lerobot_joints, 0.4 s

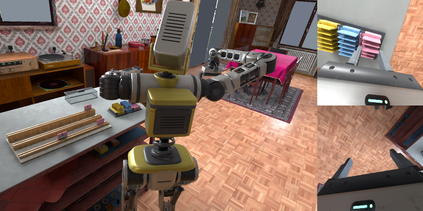R joints -11 115 19 116 -65 85 -149, 350 -356 270, 0 0 -100, 0 100 0, 110. L joints 76 3 -79 40 72 -90 -112, 573 76 67, -4 7 -100, 52 -85 -8, 47. Torso joints 416. Base. Camera -728 207 684, 87 -21 -44, -19 -98 10
{"right_j1.pos": -11.5, "right_j2.pos": 114.7, "right_j3.pos": 19.4, "right_j4.pos": 115.6, "right_j5.pos": -65.3, "right_j6.pos": 85.5, "right_j7.pos": -148.7, "right_grip.pos": 100, "left_j1.pos": 76.1, "left_j2.pos": 2.6, "left_j3.pos": -79.1, "left_j4.pos": 39.8, "left_j5.pos": 71.5, "left_j6.pos": -90.1, "left_j7.pos": -111.9, "left_grip.pos": 43, "t1.pos": 415.8, "forward.pos": 0.0, "left.pos": 0.0, "turn_left.pos": 0.0}

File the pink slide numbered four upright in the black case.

{"right_j1.pos": -11.5, "right_j2.pos": 114.7, "right_j3.pos": 19.4, "right_j4.pos": 115.6, "right_j5.pos": -65.3, "right_j6.pos": 85.5, "right_j7.pos": -148.7, "right_grip.pos": 100, "left_j1.pos": 73.8, "left_j2.pos": 7.7, "left_j3.pos": -77.8, "left_j4.pos": 47.8, "left_j5.pos": 71.4, "left_j6.pos": -86.7, "left_j7.pos": -109.6, "left_grip.pos": 39, "t1.pos": 415.8, "forward.pos": 0.0, "left.pos": 0.0, "turn_left.pos": 0.0}
